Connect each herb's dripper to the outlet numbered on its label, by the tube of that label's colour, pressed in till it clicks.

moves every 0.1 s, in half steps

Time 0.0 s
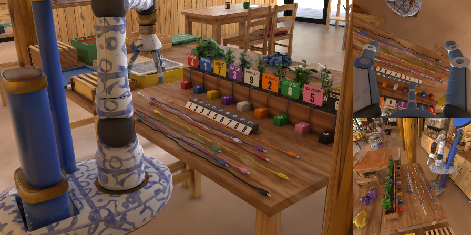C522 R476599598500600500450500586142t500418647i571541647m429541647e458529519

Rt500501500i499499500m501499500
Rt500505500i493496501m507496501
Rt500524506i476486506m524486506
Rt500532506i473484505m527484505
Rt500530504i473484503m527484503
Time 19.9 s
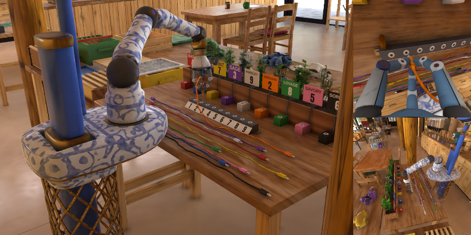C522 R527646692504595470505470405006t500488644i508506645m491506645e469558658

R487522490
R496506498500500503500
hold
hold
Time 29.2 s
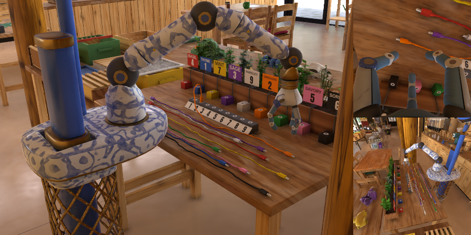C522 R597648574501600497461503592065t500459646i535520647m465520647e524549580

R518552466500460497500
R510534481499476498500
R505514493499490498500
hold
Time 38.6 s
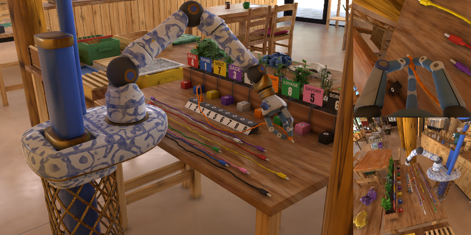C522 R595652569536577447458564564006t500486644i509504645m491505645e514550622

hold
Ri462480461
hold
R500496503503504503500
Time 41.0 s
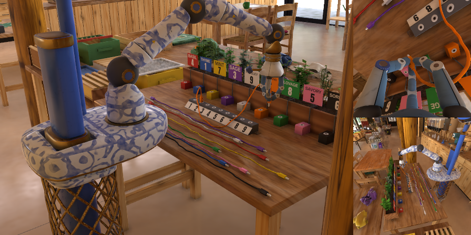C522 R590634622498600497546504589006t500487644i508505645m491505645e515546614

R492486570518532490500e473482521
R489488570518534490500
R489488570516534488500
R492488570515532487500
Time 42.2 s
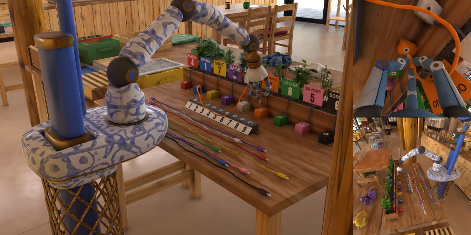C522 R589647660524595518578470554006t500487644i509504645m491505645e506547628

R503512500
hold
hold
hold
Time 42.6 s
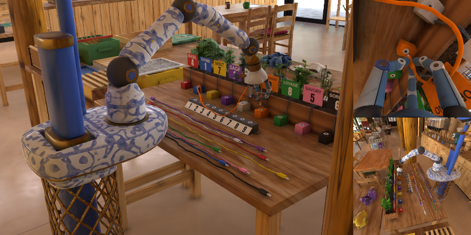C522 R590648660525595519578469554006t500487644i509504645m491505645e507547628

R499506498
R497514497
R497518497
R499516498
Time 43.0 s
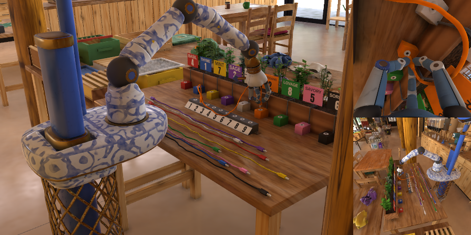C522 R589651660525595519578469554006t500487644i509504645m491505645e507548628

R502512499
R502508499
R502508499
R503508500
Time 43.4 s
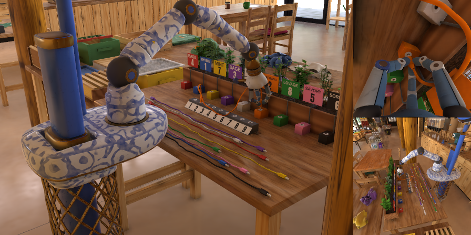C522 R590653660525595519578469554006t500487644i509504645m491505645e508549628

R503508500
R500510500
R499512498
R499514498
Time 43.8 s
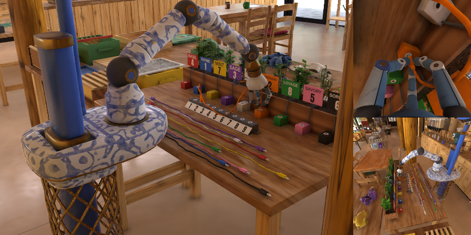C522 R590655660525595519578468554006t500487644i508505645m491505645e509550629

hold
hold
hold
hold
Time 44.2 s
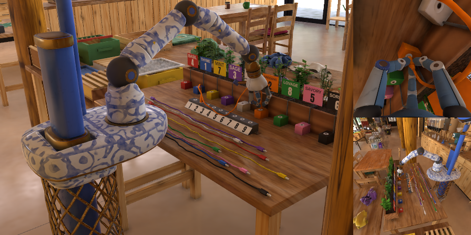C522 R590655660525595519578468554006t500487644i508505645m491505645e509551629

hold
R499510498
R499516498
R499520498
R499524498
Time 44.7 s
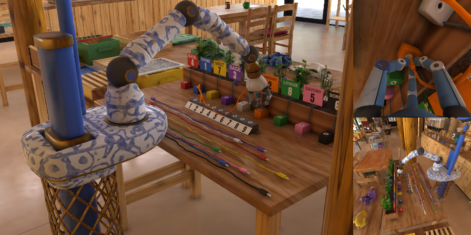C522 R590656660526595519578468554006t500488643i508505645m491506645e509551628

R497528497
R497530497
R497534497
R499536498
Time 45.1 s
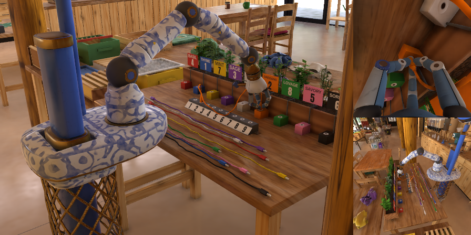C522 R589658660526595520578468554006t500489642i508506645m491507645e510552628

Rt500526482
R499528498
hold
hold
R502518499
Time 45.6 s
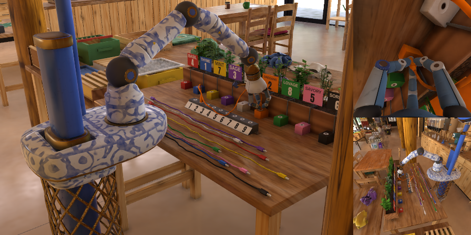C522 R589658660526595520578467554006t500489642i508506645m491507645e510552628

R502508499e501508507
R503500500e498504507
R503494500e497500503
R502492499e500498500
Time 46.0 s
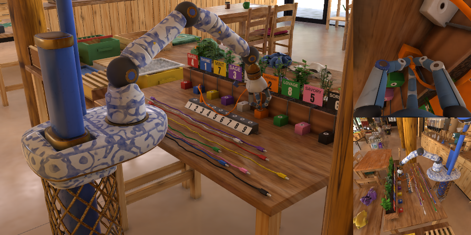C522 R590657660525595519578469554006t500487643i509505645m491505645e509552629

Rt500528480e500498500
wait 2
Rt500524484i467481467m532481469
Rt500505496i487493488m512493489
Rt500481502i515509500m485509500
Rt500473503i526515501m474515502
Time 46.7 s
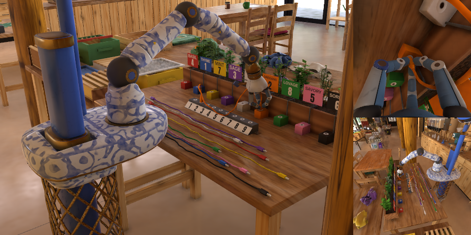C522 R590657660525595519578469554010t500484644i510505644m490505643e509552629

Rt500471503i529518502m471518503
Rt500485501i519511501m482511502
Rt500496500i507505500m493504500
Rt500502500i501501500
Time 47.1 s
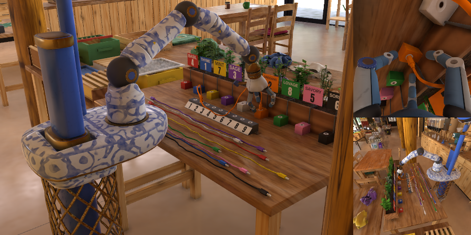C522 R590656660525595519578469554067t500458646i536521646m464521646e509551629

Rm501499500
Ri499499500
R497488500500500503500
R495466497498500504500
R485444489494500508500
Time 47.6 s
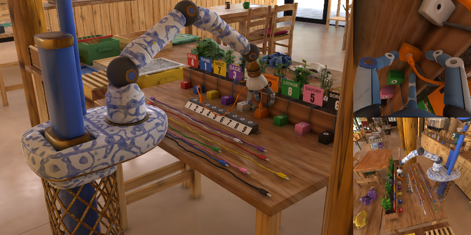C522 R589653659523595518578470554065t500460647i535520646m465520646e508550629

R470428478489498515500
R460414471486498520500
R454400465483500523500i500500501
R452394475484504521500
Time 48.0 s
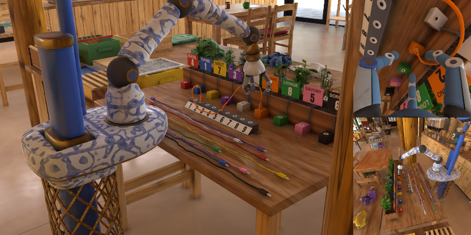C522 R581636654511599510581485557065t500460647i535520646m465520646e502541627

R451390492487508516500
R442402515494516511500
R425422538495528507500e438464514
R409454557497536505500
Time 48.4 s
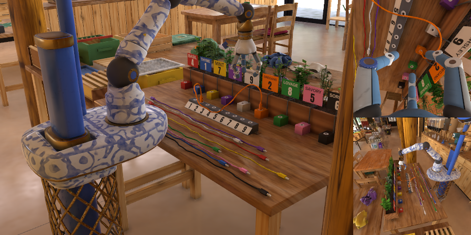C522 R569616656504600504588494547065t500460647i535520647m465520646e492533627

R400486570498540504500
R398510569498540504500
R398524569498538504500
R400530568500536503500
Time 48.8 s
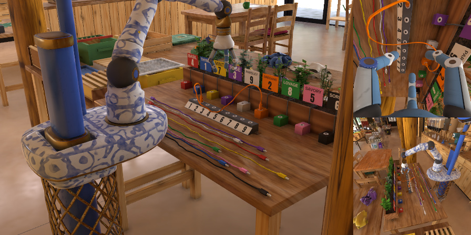C522 R548616670503600501598497520065t500460647i535520647m465520646e478529632

R400532568500538503500
R401530566500538503500e442510531
R401532566500536503500e442514534
R400532568500536503500
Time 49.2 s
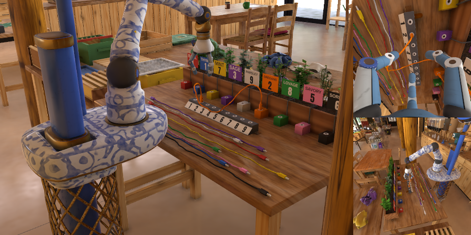C522 R527623685502600501600498493065t500460647i535520647m465520646e465531638

R401532566500538503500
R401532566500538503500
R401530566501536504500
R400530568503538503500
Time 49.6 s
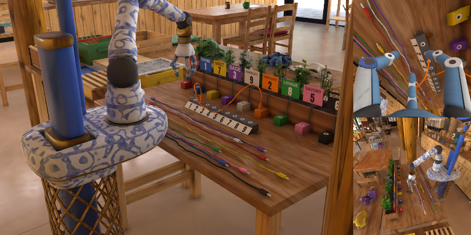C522 R506630699500600500594500467065t500460647i535520647m465520646e455535644

R401532566501538502500
R403532568501536502500
R401532566503536503500e447544530
R404538564503538503500e451548529
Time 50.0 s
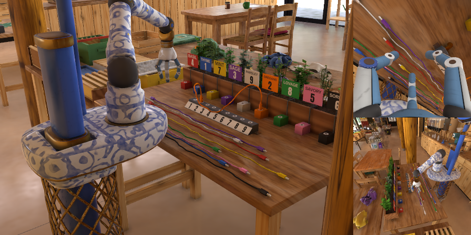C522 R487636712499600500584501445065t500460647i535520647m465520646e444543650

R409548563503538503500e458552528
R421558555503534503500
R436564542501528502500
R452562530501522502500
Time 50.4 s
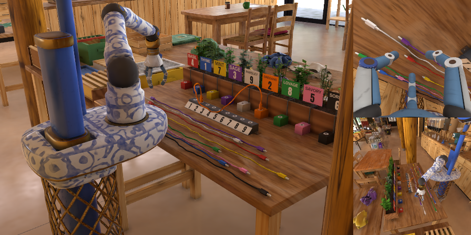C522 R468648725498600501565502424065t500460647i535520647m465520646e436555656

R469552522503518500500
R482534513503512500500
R491514505
hold
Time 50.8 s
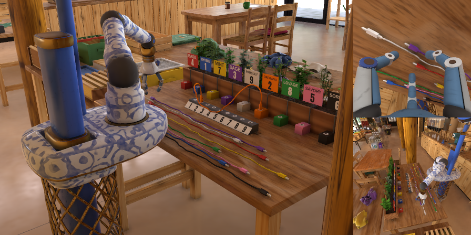C522 R463656729498600502558503418065t500460647i535520647m465520646e434561659

hold
hold
hold
Rt500509500i491495499m509495500
Rt500510500i487492500m512493501
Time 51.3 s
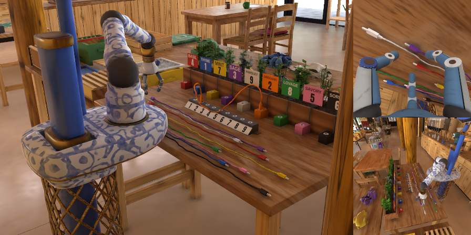C522 R463656729498600503558503418064t500460647i535520647m465520646e434560659

Ri487493500m512493501
Ri487493500m513493500
Rm509495499
hold
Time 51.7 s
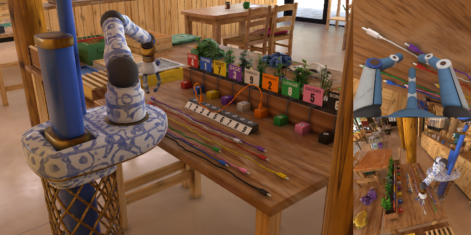C522 R463656729498600503558503418033t500470646i519511647m481511647e434560659

hold
hold
hold
R506504500510500497500
R511506498522500492500
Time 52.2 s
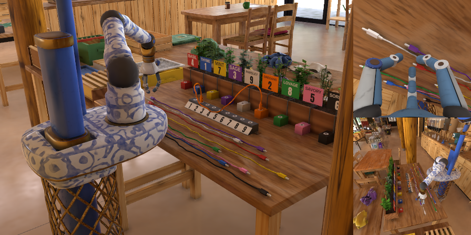C522 R463657729499600505558505419030t500470646i516510647m483510647e434559658

R515508495526500488500
R515508495528498487500
R516510497531498487500
R515510495531500487500
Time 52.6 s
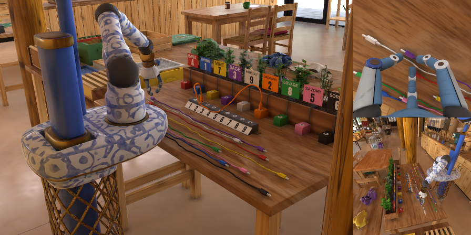C522 R467659729507596526560517421030t500470646i516510647m483510647e430552653

R515510495528500487500
R513510497524500488500
R509516498515500493500
R504524499
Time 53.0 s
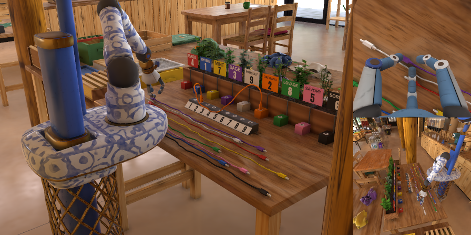C522 R469661729515590541561524425030t500470646i516510647m483510646e434547651

R500524500
R496518498
R491510492
R484504487
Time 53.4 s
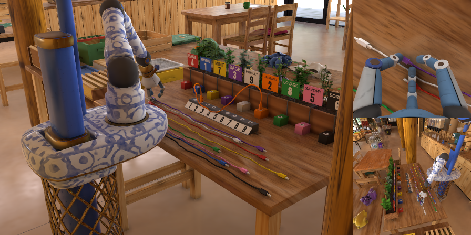C522 R469665728515590541561525425030t500470646i516510647m483510647e436548653

R480500486
R480498486
R487488490
R496476498497500500500
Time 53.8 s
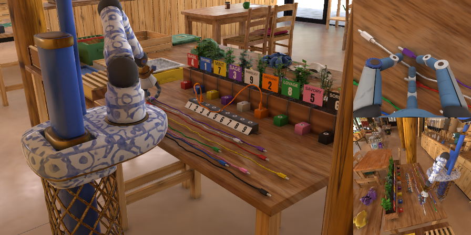C522 R465664726515590542561525425029t500470646i516510647m484510646e434546651

R507468508485500507500
R509468513472500513500
R503472513465500514500
R493478514463500516500
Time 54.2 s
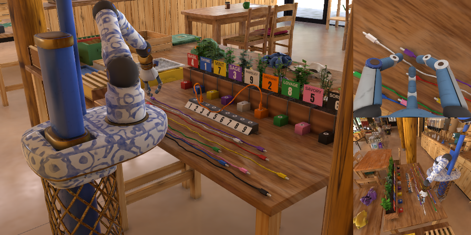C522 R465658727508596526560516422029t500470646i516510647m484510646e429551652

R488486513462500517500
R488494513465500514500
R494498508477500510500
hold
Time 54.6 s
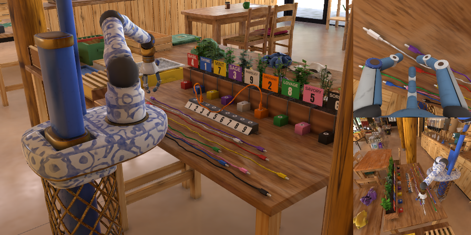C522 R463656729499600503559503419029t500470646i516510647m484510646e434561659

hold
hold
R504514505
R509528508
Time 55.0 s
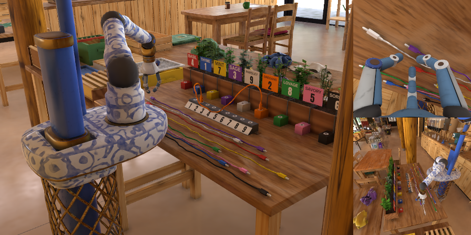C522 R463657729498600502559503419029t500470646i516510647m484510646e435562659

R513536510
R513534510
R508528506
R503522503
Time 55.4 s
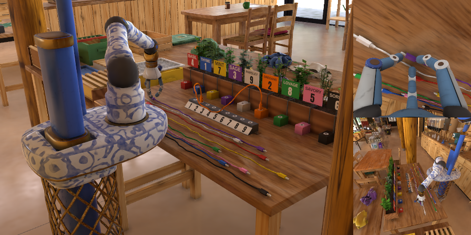C522 R466664731498600502559503419029t500470646i516510647m484510646e437567662

R500516500
R500512500
R502510499
R502510499500498500500t500501500
